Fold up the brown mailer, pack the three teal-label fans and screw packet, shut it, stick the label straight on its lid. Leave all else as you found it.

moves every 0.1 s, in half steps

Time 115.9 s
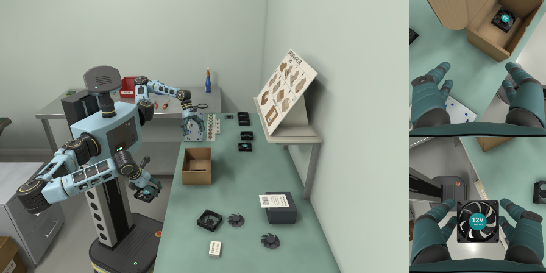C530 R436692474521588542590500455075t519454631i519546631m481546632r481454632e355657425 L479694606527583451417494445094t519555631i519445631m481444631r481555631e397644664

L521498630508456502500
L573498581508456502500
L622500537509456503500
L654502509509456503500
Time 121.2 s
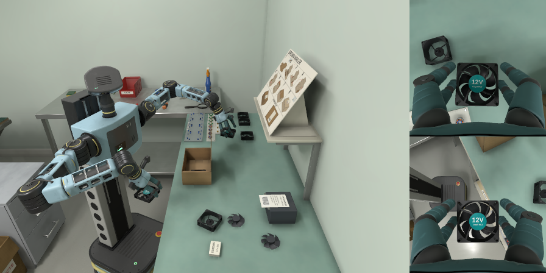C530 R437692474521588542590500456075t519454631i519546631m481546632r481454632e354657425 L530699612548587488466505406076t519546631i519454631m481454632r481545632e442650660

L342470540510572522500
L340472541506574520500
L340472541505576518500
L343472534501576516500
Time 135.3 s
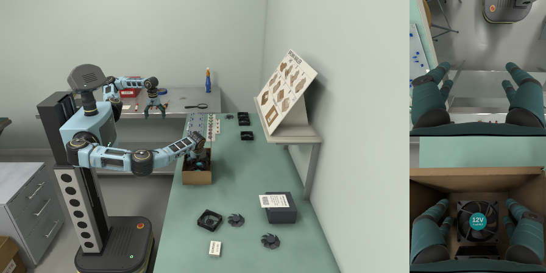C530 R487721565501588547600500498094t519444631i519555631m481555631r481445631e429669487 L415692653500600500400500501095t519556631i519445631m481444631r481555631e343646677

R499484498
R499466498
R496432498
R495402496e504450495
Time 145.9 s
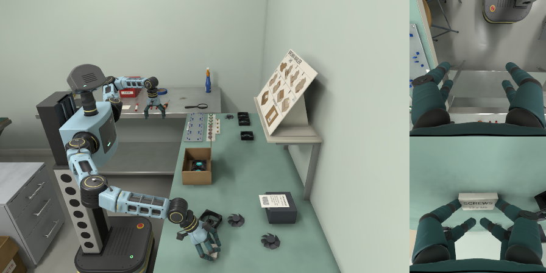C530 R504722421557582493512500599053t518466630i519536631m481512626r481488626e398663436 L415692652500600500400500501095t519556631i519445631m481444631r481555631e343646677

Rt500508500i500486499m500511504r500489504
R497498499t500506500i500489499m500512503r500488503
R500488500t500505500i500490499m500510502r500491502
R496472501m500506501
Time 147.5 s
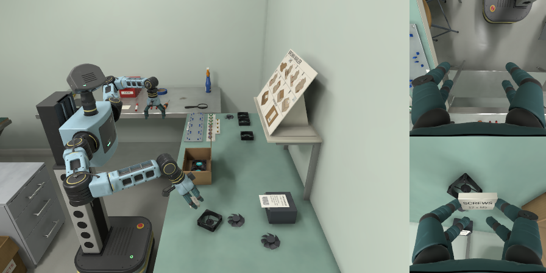C530 R485699468543589516460503592054t518465631i519536631m481522629r481478629e389656431 L415692652500600500400500501095t519556631i519445631m481444631r481555631e343646677

R466486663502444506500t500518497i500473494m500486496r500514496
R466486663503442505500t500516497i500475494m500491497r500509497
R466486663505442504500t500513498i500480496m500501500r500499500
R469486664505442504500t500510499i500484498m500508503r500492503
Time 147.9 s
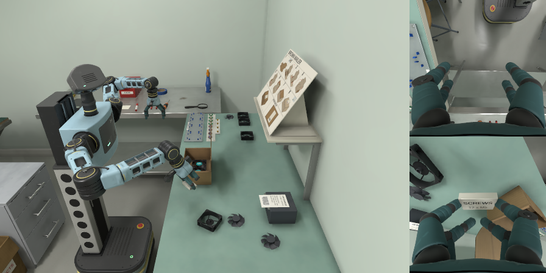C530 R480697494534590529434501575053t518466631i519536631m481513627r481487627e397653435 L415692652500600500400500501095t519556631i519445631m481444631r481555631e343646677

R469486664505442504500t500508499i500487498m500511503r500489503
R469488664507444503500t500506500i500489499m500510503r500490503
R474488663510444501500t500505500i500490499m500508502r500492502
R482492662512444497500t500507499i500488498m500503500r500497500e573500571
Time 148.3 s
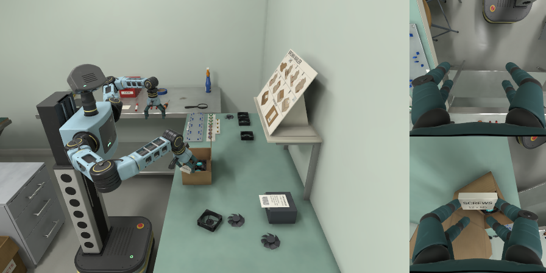C530 R475695521521589540414498551055t518465632i519536631m481524630r481476630e408653444 L415692652500600500400500501095t519556631i519445631m481444631r481555631e343646677

R503496661513444494500t500511498i500483497m500496499r500504499e579506587
R522502660514446493500t500515497i500476495m500488497r500512497e579508601
R536504661516446492500t500518497i500473494m500486496r500514496e578516619
R540508656514448493500t500516497i500475494m500491497r500509497e572526632
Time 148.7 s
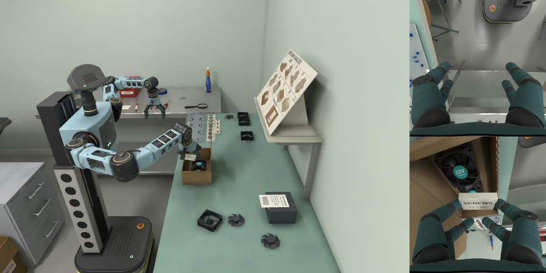C530 R479695547510585551402498522053t518466631i519536631m481514627r481487627e421654459 L415692652500600500400500501095t519556631i519445631m481444631r481555631e343646677

R534506636514454493500t500512498i500480496m500501500r500499500e555524624 Le503500501
R524504606511464495500t500509499i500484498m500508503r500492503e539522606
R514504565508478494500t500507499i500487498m500511503r500489503e522516567
R506498532t500506499i500489498m500510502r500490502e509508535 Le503500501
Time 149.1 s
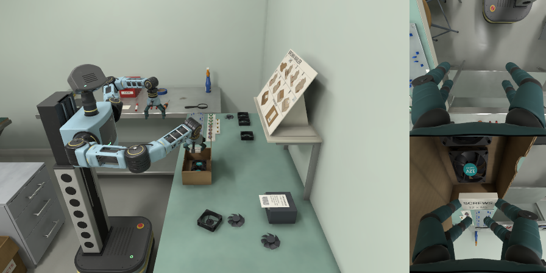C530 R483696564501582557400499502054t518466631i519536631m481520629r481480629e428657477 L415692653500600500400500501095t519556631i519445631m481444631r481555631e343647677

Rt500505500i500490499m500508502r500492502e502502511
Rt500507500i500488499m500503501r500497501
Rt500511499i500482497m500495499r500505499
Rt500516497i500475495m500487496r500513496
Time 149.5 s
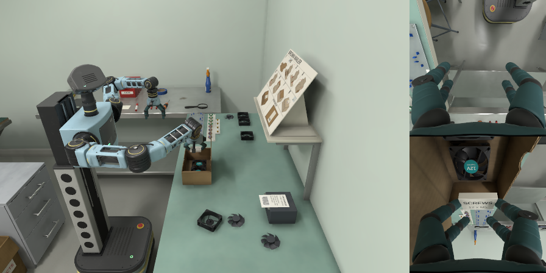C530 R483696565501582557400500502054t518465632i519536631m481522630r481478630e429657478 L415692653500600500400500501095t519556631i519445631m481444631r481555631e343647677

R504506499t500518496i500473493m500485495r500515495
R514520496t500515497i500476495m500492498r500508498
R518546495t500511498i500481496m500503501r500497501
R517576496t500508499i500485498m500509503r500491503
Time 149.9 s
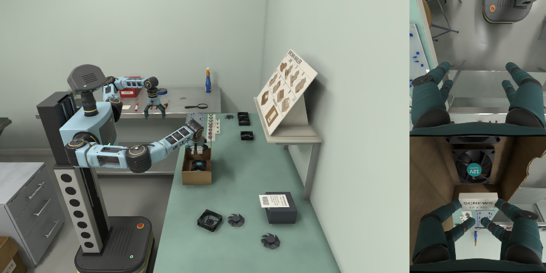C530 R485700565501582557400500502054t518466631i519536631m481514628r481486628e429659480 L415692653500600500400500501095t519556631i519445631m481444631r481555631e343647677

R509592496500500500500t500507499i500487498m500511503r500489503
R503590498t500506500i500489499m500510502r500490502
R501572497t500505500i500491499m500508501r500492501
R496552498t500507499i500488498m500502500r500498500
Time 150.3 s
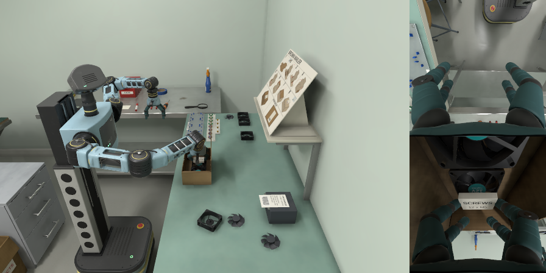C530 R486714565501582557400500502055t518465632i519536631m481525630r481475630e429665481 L415692653500600500400500501095t519556631i519445631m481444631r481555631e343647677

R496532498t500512498i500482497m500494499r500506499
Rt500517497i500475494m500486496r500514496
R499504498t500518496i500472493m500485495r500515495
Rt500516497i500475494m500492497r500508497
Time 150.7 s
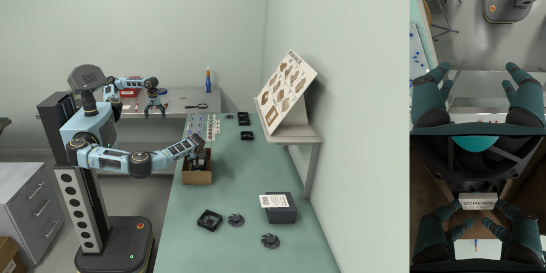C530 R486717565501582557400500502053t518466631i519536631m481513627r481488626e429667481 L415692653500600500400500501095t519556631i519445631m481444631r481555631e343647677

Rt500512498i500480496m500502501r500498501
Rt500509499i500484497m500509503r500491503
Rt500507499i500487498m500511503r500489503
Rt500506500i500489499m500510503r500490503
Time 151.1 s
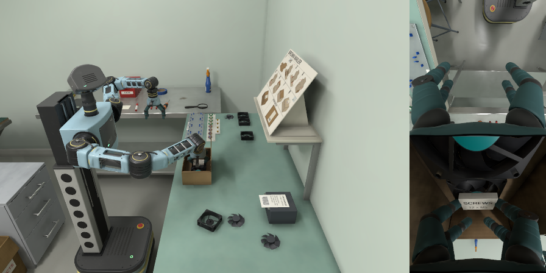C530 R486717565501582557400500502054t518466631i519536631m481520629r481480629e429667481 L415692653500600500400500501095t519556631i519445631m481444631r481555631e343647677

R498498497t500505500i500490499m500508502r500492502
Rt500508499i500486498m500501500r500499500
Rt500513498i500480497m500493498r500507498
R498498497t500518497i500473494m500485496r500515496
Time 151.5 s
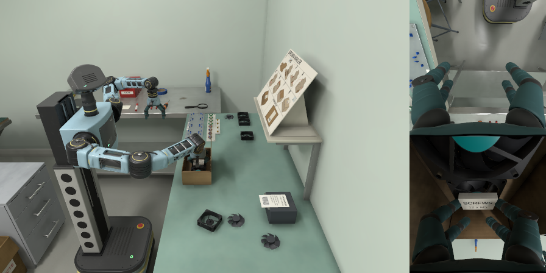C530 R486717564501582557400500502054t518465631i519536631m481521629r481480629e429667481 L415692653500600500400500501095t519556631i519445631m481444631r481555631e343647677

Rm500487496r500513496
Rt501515497i499476495m500494498r500506498
Rt501511498i499481496m500504501r500496501
Rt500507499i500487498m500506502r500494502 Lt500495500i500505500m500506500r500494500
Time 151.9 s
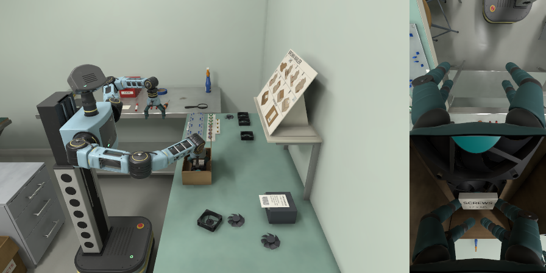C530 R486717564501582557400500502054t519466631i519536631m481514627r481487627e429667481 L415692653500600500400500501095t519556631i519445631m481444631r481555631e343647677

Rt499503500i500496500m500501501r500499501 Lt500489500i500511500m500512500r500488500
Rt499499500i500501500m500498499r500502499 Lt500489500i500511500m500512500r500488500
Rt500497500i500503500m500499499r500501499 Lt500489500i500511500m500512500r500488500
Rt500495500i500504500m500503500r500497500 Lt500489500i500511500m500512500r500488500
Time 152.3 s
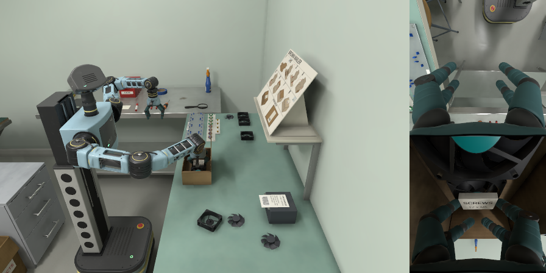C530 R486717564501582557400500502059t518463631i519538631m481514627r481486627e429667481 L415692653500600500400500501069t519542631i519457632m481458631r481542631e343647677

Rt500484499i500516499m500527503r500473503 Lt500489500i500511500m500512500r500488500
Rt500488500i500513500m500528504r500471504 Lt500490500i500511500m500510500r500490500
Rt500495500i500506500m500524503r500475503 Lt500495500i500504500m500505500r500495500
Rt500502500i500498500m500513501r500486501 Lt500496500i500505500m500504500r500497500
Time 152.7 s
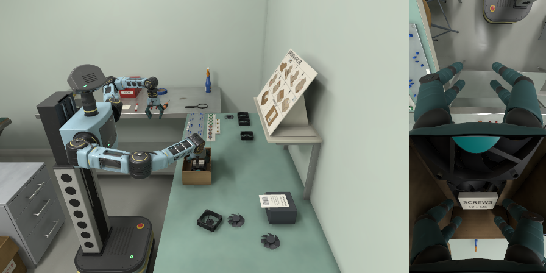C530 R486717564501582557400500502082t518452631i519550631m481541631r481459631e429667481 L415692653500600500400500501049t519532631i519467632m481468631r481532631e343647677

Rm500507500 Lt500494498i500510498m500510498r500490498
L502498496t500499500i500503500m500502500r500499500
R499486498 L524492482494496499500
R499466498 L551486464491494497500
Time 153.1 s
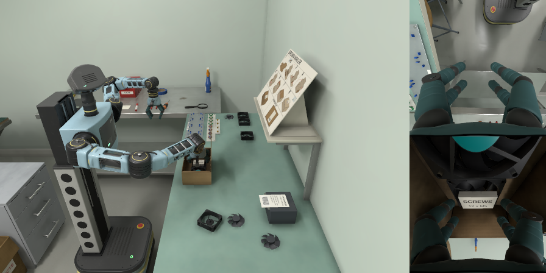C530 R486716564501582557400500502077t518454631i519547631m481545631r481455631e429667481 L417691651500600498400500500043t519530631i519471631m481471631r481529631e344647677

R499432498r500499500 L584478442482490495500
R497402495 L607474427478486493500i500499500
R495382474508498497500 L622470417476484492500
R490376449516496492500 L628468411475484490500
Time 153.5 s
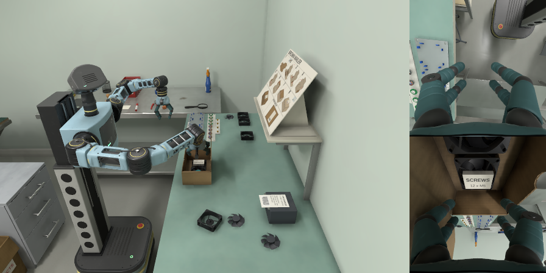C530 R486701563502581559400501502077t518454631i519547631m481546631r481454631e429661479 L435687640504599487400503493044t519530631i519470632m481471631r481530631e364653681

R487386408531494485500 L629466408473484492500e656556479
R482400378540494481500 L630466407473484492500e644548465
R480412357547492476500 L630466407473482492500e637536450
R479418351548492475500 L630468410474484493500e631524440
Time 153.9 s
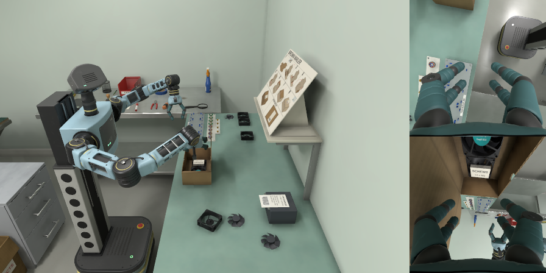C530 R484684544508566575401512500077t518454631i519547631m481546631r481454631e421661460 L456682625509596472402504483045t519530631i519470632m481470631r481530631e389662676

R480418350550494474500 L631468411474484493500
R481420352550494474500 L631468411474484493500
R491424360549496473500 L631466411474484493500
R509432372548498471500 L631468411472484494500
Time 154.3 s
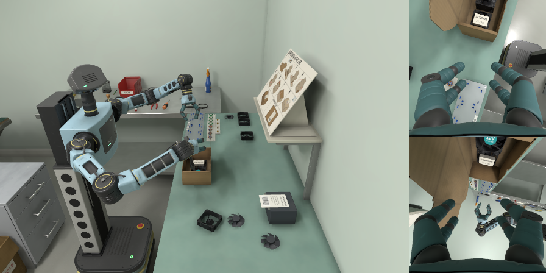C530 R482671522514542590404526503077t518454631i519547631m481546631r481454631e408666444 L478677611513590459403503474045t519530631i519470632m481470631r481530631e408664665

R558454409548500471500 L632468413472484494500
R605476448548500471500 L629470415472484494500
R620496478541500475500 L612474426477486494500
R607504494535500480500 L588480444482488495500
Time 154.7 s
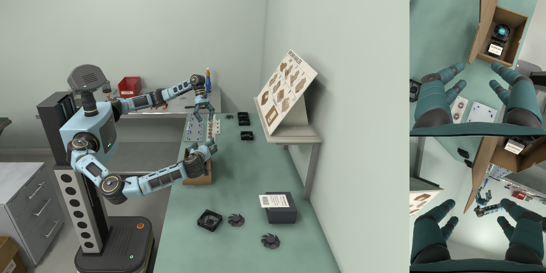C530 R498666512517516597408539510077t518454631i519547631m481546631r481454631e411671448 L498672597518583448406499467045t519530631i519470632m481470631r481530631e422661649

R565504500 L552486466489492495500
L523488485494494494500
L505494497
R499500503502502499500
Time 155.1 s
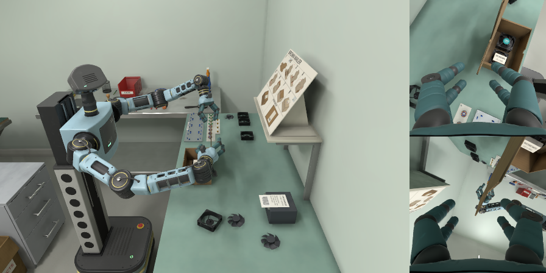C530 R504666512518509598410542513077t518454631i519547631m481546631r481454631e418672456 L503671594521581445407500464045t519530631i519470632m481470631r481530631e425659643

hold
hold
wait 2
L497498502
R497500502 L497498502
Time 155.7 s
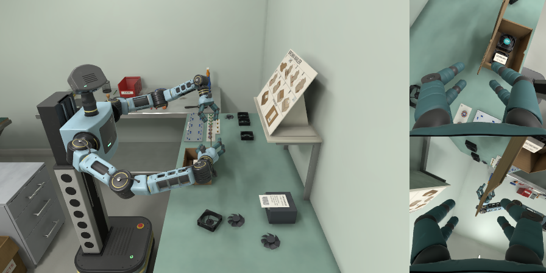C530 R504666513518508598410542513077t518454631i519547631m481546631r481454631e418672456 L503671594521581445407500464045t519530631i519470632m481470631r481530631e425659644

R497500502
hold
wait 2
R496498501t500512500i500488500m500488500r500511500
R495498503
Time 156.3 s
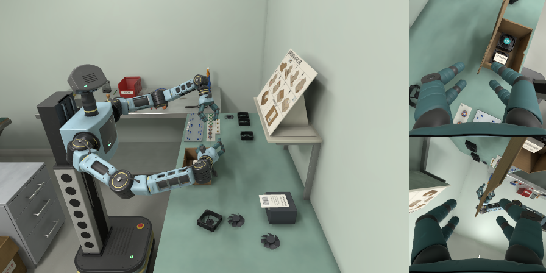C530 R504666513518508598410542513066t518460631i519542631m481541631r481459632e417672456 L503671595521581445407500464045t519530631i519470632m481470631r481530631e425659644

R493498504t500512500i500489500m500489500r500511500 L496500501
R493498504t500505500i500495500m500495500r500505500
R493498504t500505500i500495500m500495500r500505500 L496498501499500498500
R493498504t500501500i500499500m500499500r500501500 L496498501
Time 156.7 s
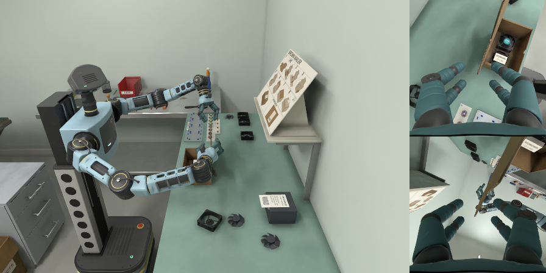C530 R503666514518508598410542513049t518468631i519534631m481533631r481467632e417673456 L503671594522581445407500464045t519530631i519470632m481470631r481530631e425659644

R493498504t500505499i500493499m500493499r500508499
R493498504t500501500i500497500m500498500r500503500 L496500501501500497500
R493498504t500506499i500491498m500491498r500509498
R494498506499502498500t500499500i500499500m500501500r500499500 L496500501
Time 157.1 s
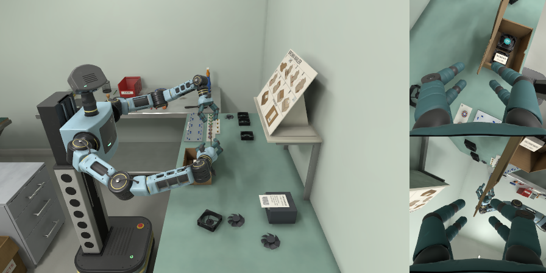C530 R503666514518508598410542513039t518472631i519528630m481527630r481473631e417673455 L503671594523581445407502464045t519530631i519470632m481470631r481530631e424660645

R497500517499500491500i500501500r500499500 L496498501
R498504533496500483500
R501508552495498474500 L496498501
R501512564494498466500r500499500 L496498501499502498500
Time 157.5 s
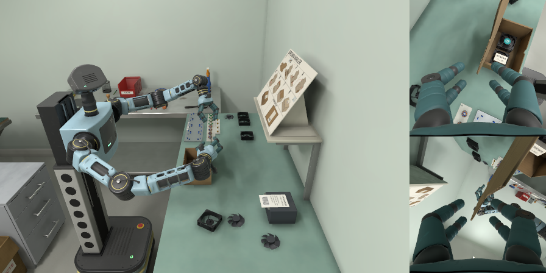C530 R503667520519508598415551512043t518470631i519530631m481530631r481471631e417674456 L503671594523581445407502464045t519530631i519470632m481470631r481530631e424660645

R495512561492496455500
R485510546488496446500
R477504527487494437500
R476504511485494431500e489512491
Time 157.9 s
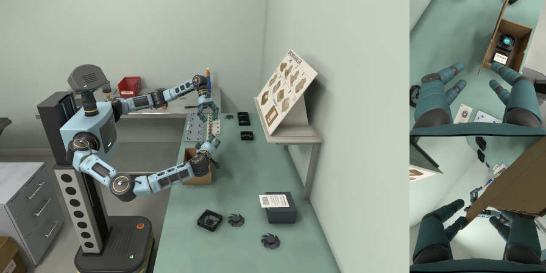C530 R501669527519509598434575506044t518470631i519530631m481530631r481470631e417677457 L503671595523580445407502465045t519530631i519470632m481470631r481530631e424660645

R474506500486494428500
R474512498485494426500 L497500499
R474520498485494426500
R476528497484494424500r500503500
